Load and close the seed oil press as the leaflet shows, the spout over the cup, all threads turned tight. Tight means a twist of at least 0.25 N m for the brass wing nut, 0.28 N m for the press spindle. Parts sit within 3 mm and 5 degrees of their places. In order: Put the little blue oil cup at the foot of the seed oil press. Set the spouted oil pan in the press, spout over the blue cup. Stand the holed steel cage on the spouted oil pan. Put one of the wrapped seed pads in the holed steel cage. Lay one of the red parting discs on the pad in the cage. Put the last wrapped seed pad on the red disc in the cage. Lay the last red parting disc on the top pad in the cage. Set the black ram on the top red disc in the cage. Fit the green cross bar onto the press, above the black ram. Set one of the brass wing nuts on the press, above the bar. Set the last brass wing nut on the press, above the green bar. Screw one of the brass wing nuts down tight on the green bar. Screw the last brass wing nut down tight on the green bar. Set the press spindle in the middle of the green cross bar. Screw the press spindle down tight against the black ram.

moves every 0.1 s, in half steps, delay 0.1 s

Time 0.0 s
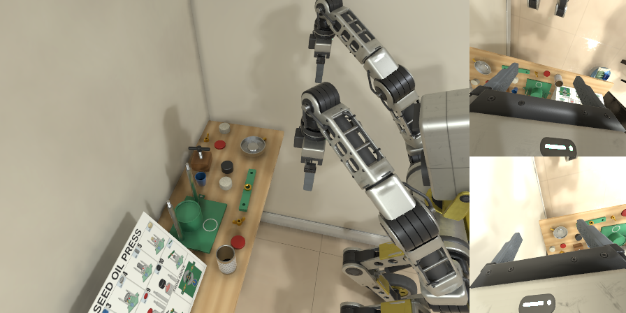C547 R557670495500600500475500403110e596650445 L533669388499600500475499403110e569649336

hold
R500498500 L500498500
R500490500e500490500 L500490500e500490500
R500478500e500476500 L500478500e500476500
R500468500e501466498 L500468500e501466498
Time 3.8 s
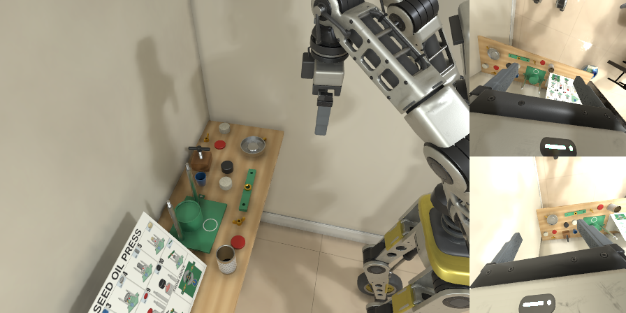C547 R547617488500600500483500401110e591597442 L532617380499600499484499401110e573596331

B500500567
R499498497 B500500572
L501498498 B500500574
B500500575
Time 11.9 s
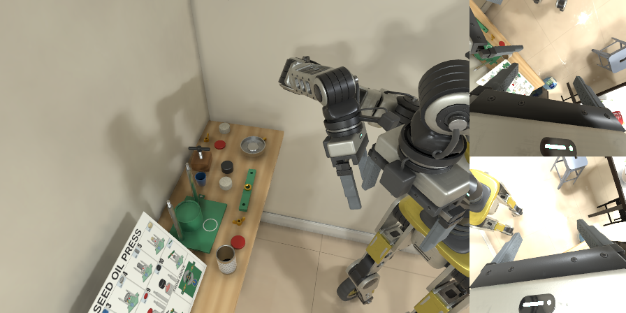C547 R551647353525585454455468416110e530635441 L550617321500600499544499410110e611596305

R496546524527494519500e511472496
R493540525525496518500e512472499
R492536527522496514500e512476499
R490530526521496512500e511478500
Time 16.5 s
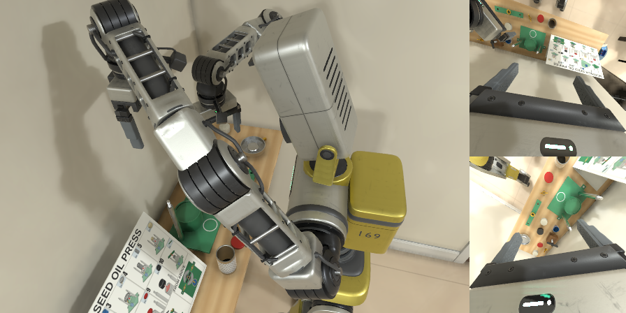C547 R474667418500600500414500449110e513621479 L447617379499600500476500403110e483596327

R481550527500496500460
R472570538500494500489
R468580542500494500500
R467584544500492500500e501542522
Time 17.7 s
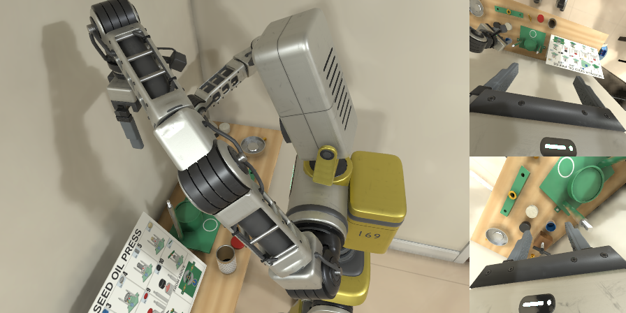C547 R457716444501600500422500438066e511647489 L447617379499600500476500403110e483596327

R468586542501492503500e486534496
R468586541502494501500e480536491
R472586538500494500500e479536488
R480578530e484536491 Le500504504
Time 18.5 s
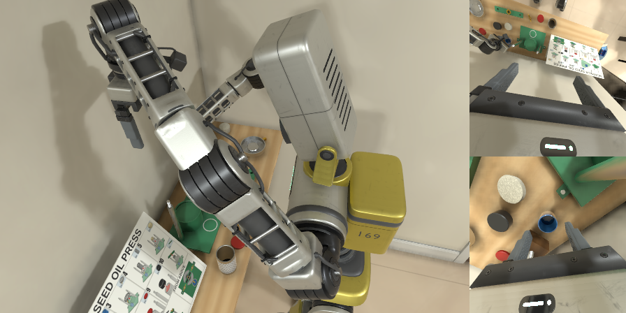C547 R447748458500600500427500431066e505661486 L447617379499600500476499403110e484597328

hold
R510502483
R521506468
R528508462
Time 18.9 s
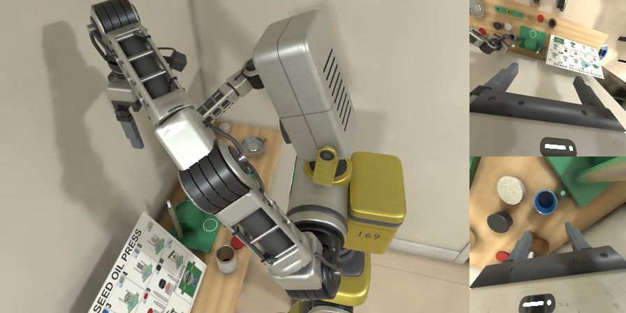C547 R447749457500600500427500432066e505661486 L447617379499600500476499403110e484597328

R526510466
R515516481
R505524494
R501530498
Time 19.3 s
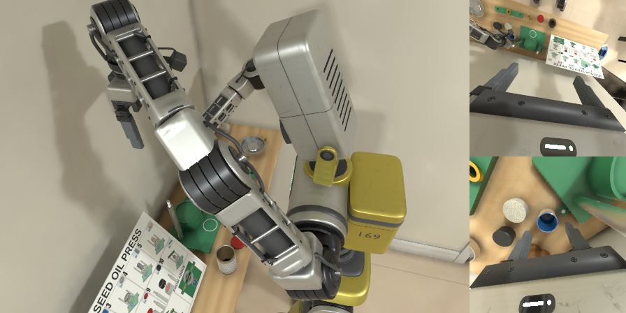C547 R452751450500600500427500431066e505662486 L447617379499600500476499403110e484597328

R500532500
R500528500
R500522500
R500514500
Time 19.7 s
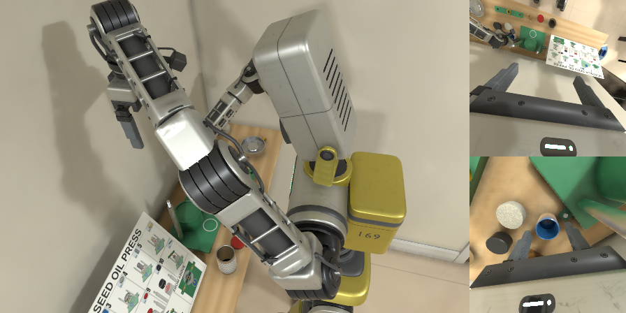C547 R452758450500600500427500431066e503666485 L447617379499600500476499403110e484597328

R500506500
R500502500
R500500500500500500473
hold
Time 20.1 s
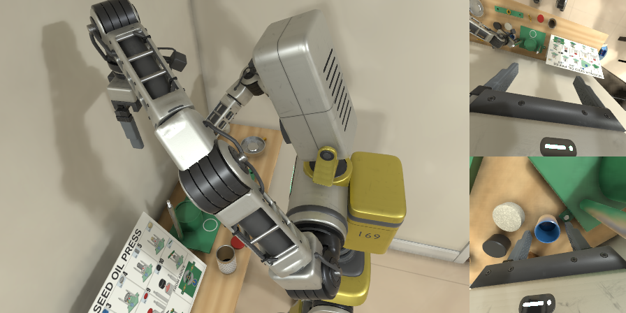C547 R452760450500600500427500432066e503667485 L447617379499600500476499403110e484597328

hold
hold
R498498499
R498492499500500500496
R500482500
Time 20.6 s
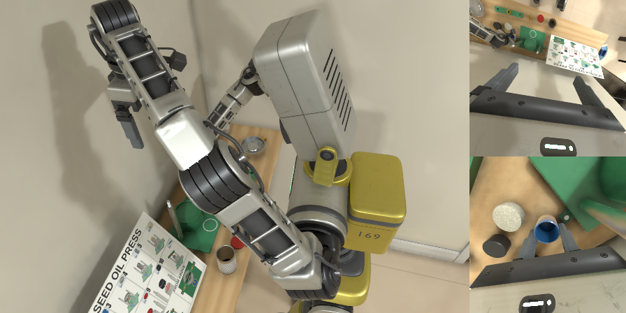C547 R452760450500600500427500432043e503667485 L447617379499600500476499403110e484597328

R502474501
R500470500
R500474500
R500482500
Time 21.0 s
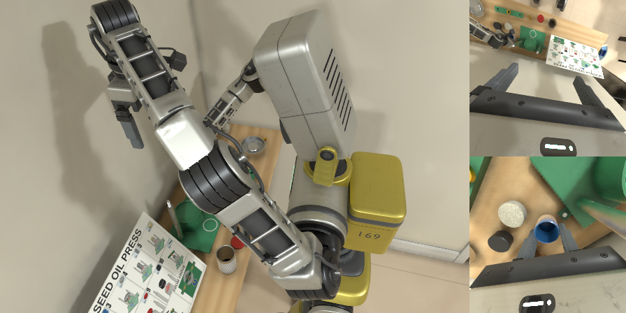C547 R452754450500600500427500431043e504664486 L447617379499600500476499403110e484597328

hold
hold
hold
R512480492500498500500
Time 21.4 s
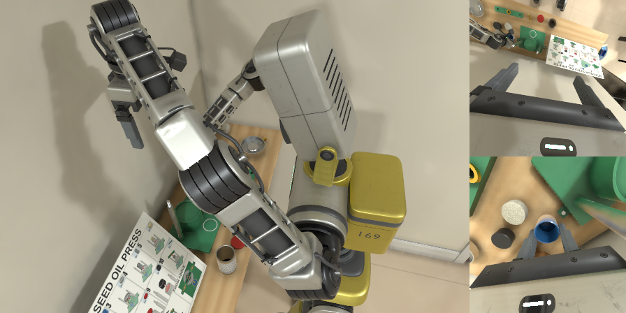C547 R452752450500600500427500432043e505663486 L447617379499600500476499403110e484597328

R527460484500494500500
R552464468500490500500
R572482452500488500500e518480513
R569494435500488500500
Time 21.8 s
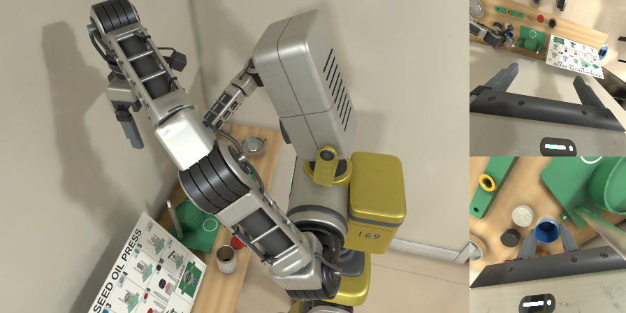C547 R459746446500600500430500428043e508660488 L447617379499600500476499403110e483597328

R550498419500486500500
R514502410501484498500
R476502408499484497500
R453506411498486499500
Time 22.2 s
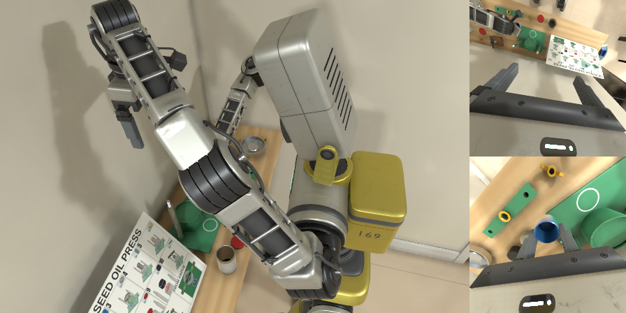C547 R469745429500600501438500421043e502659484 L447617379499600500476499403110e483596327

R446512416499488502500
R455522436499490502500
R471532458500492500500
R485522480
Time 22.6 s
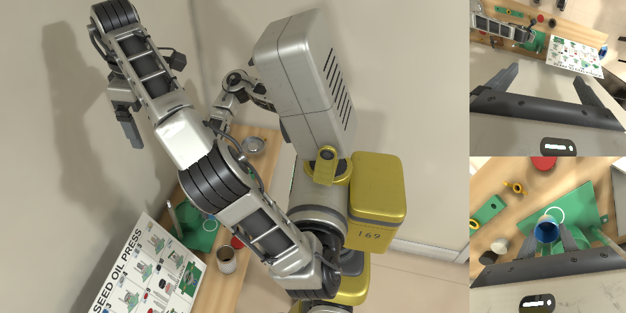C547 R458748411500600500446500416043e488663469 L447617379499600500476499403110e483596327

hold
hold
hold
R499506502
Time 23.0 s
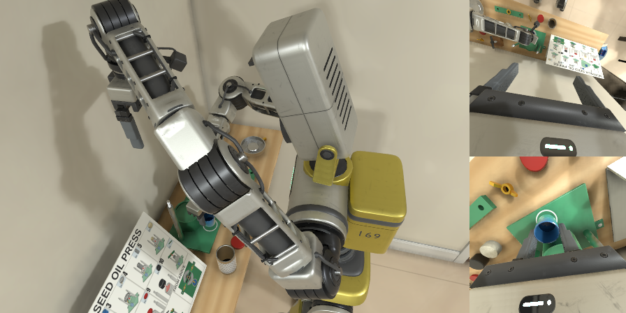C547 R456751409500600500448500415043e486666466 L447617379499600500476499403110e483596327

R498512504
R498516504
R499518502
R500518500e496502494
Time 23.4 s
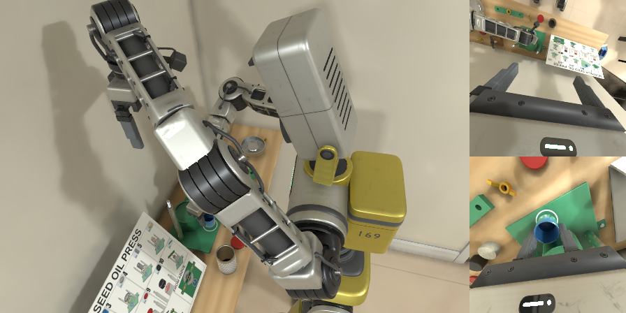C547 R456754409500600500447500415043e486667466 L447617379499600500476499403110e483596327

R500514500
R500508500
R500504500500500500515
hold
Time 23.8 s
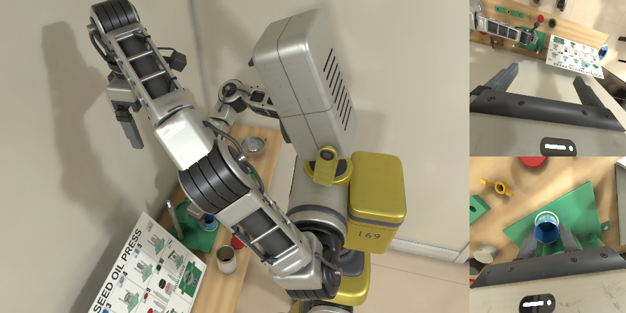C547 R456757409500600500447500415043e486668465 L447617379499600500476500403110e483597327

hold
hold
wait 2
R500470500
R500436500500502500500
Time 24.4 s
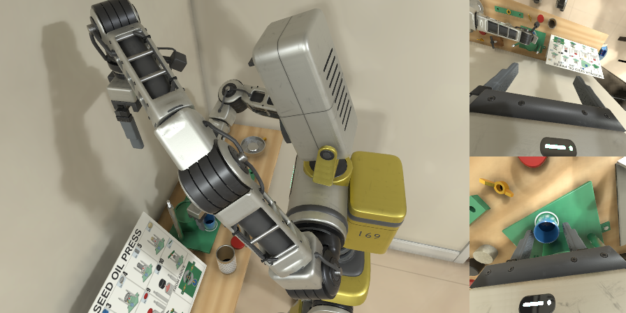C547 R456757409500600500447500415058e486668465 L447617379499600500476499403110e483597327

R503412503500506500500
R509406509500508500540
R519414515500512500540
R532432527500514500535
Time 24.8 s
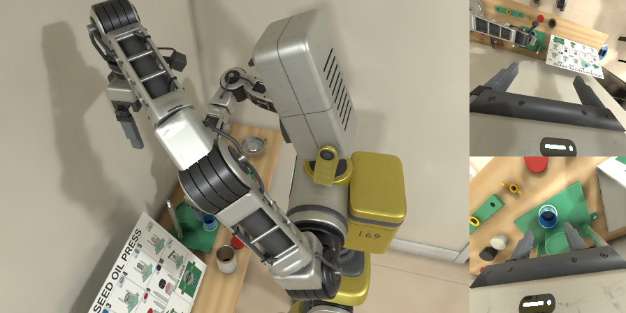C547 R457739410500600500444500417075e488658470 L447617379499600500476500403110e483597327

R544466548500516500500
R554498566501520498500
R552516579501522498500e568500564
R546520589500522500500e578502561
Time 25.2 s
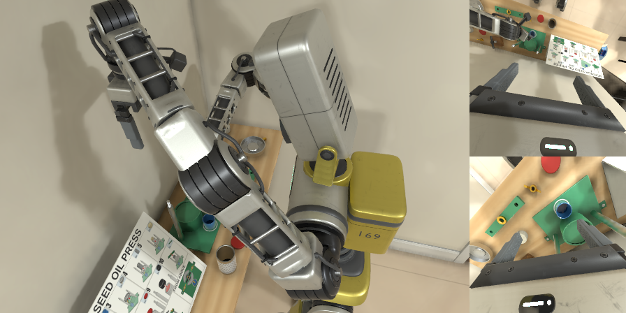C547 R466731420500600500434500425110e498653480 L447617379499600500476500403110e483597327

R541518593500522500500
R539518594500522500500
R538518596501522498500
R538518596501522498500
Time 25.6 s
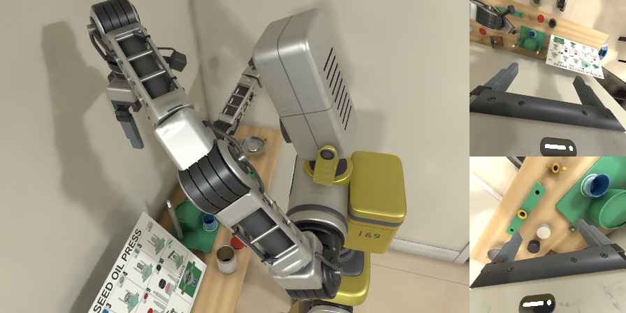C547 R476735440499600500422499437110e518655494 L447617379499600500476500403110e483596327

R536518595500522500500
R536518595500522500500
R535518597501522498500
R536518595501522498500
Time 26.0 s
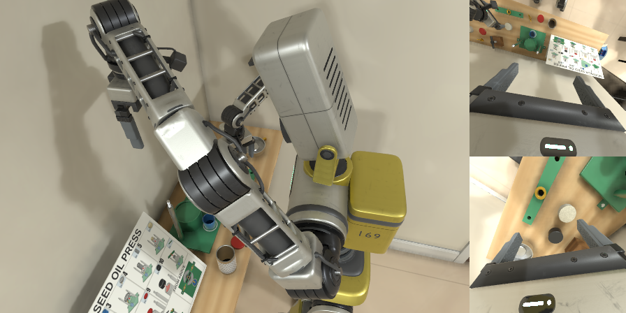C547 R484739461499600499413499451110e540658500 L447617379499600500476500403110e483596327

R536518595502522501500
R534518594502522501500
R534522594500522500500
R532528589500520500500
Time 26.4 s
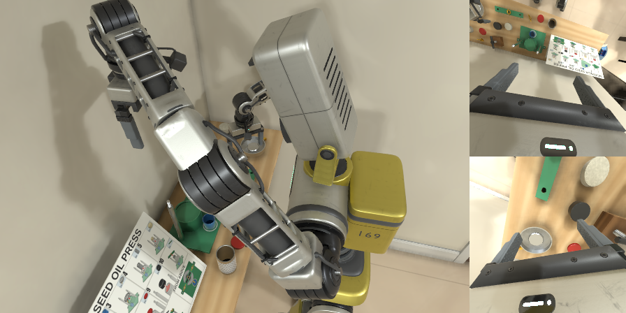C547 R492743483500600500406500467110e557661500 L447617379499600500476500403110e483596327

R527534571503518499500
R517538549503514499500
R508526526
hold
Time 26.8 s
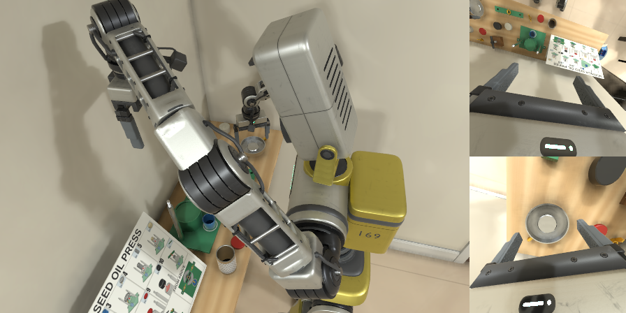C547 R498750498500600500402500480110e562662499 L447617379499600500476500403110e483596327

R501500498500500500500
hold
hold
hold
R497510501500502500500
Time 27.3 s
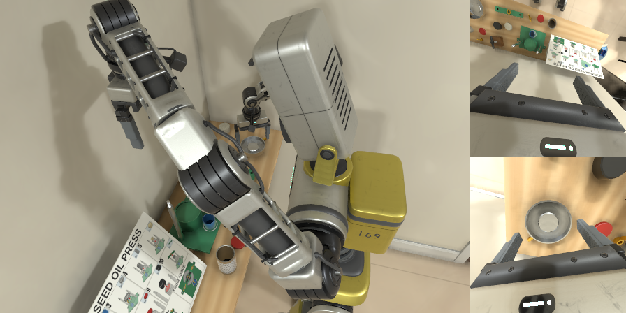C547 R499751499500600500402500481110e562662499 L447617379499600500476499403110e483596327

R497524501500504500500
R499532502500504500500
R499534502
R500530500
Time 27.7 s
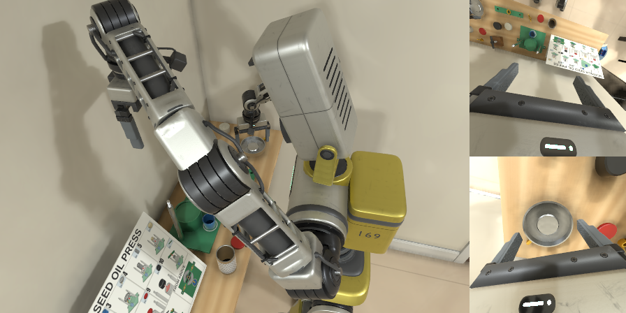C547 R498756500500600500401500483110e560662500 L447617379499600500476499403110e483596327

R500522500
R500512500
R500506500
hold
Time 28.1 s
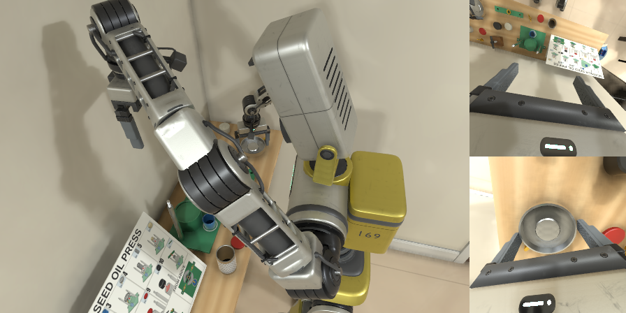C547 R498761500500600500401500483110e557663500 L447617379499600500476499403110e483596327

hold
R500500500500500500484
hold
hold
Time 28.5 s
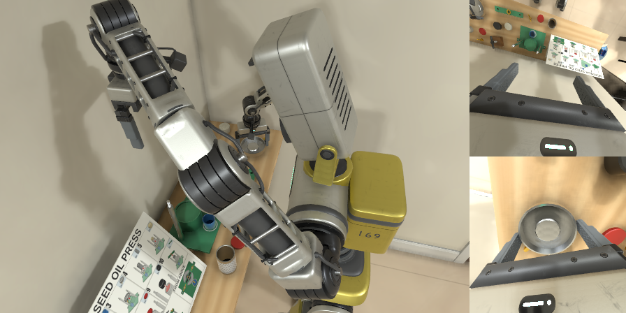C547 R498761500500600500401500483102e556663500 L447617379499600500476499403110e483596327

hold
R500498500
R500490500500500500490
R498482499
R498472499
